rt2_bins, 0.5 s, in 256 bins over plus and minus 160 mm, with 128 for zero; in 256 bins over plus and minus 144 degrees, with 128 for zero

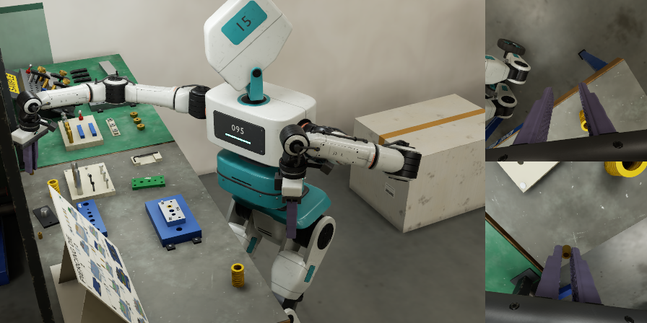R 493 -639 904, 6 -19 -98, 96 28 0, 14. L 350 349 1018, 0 0 -100, 84 55 1, 39. Base. Camera 1433 1108 1994, -66 -56 -51, -64 77 -2

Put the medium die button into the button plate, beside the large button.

0 142 207 159 128 128 128 254 128 128 128 128 128 128 176 128 128 128
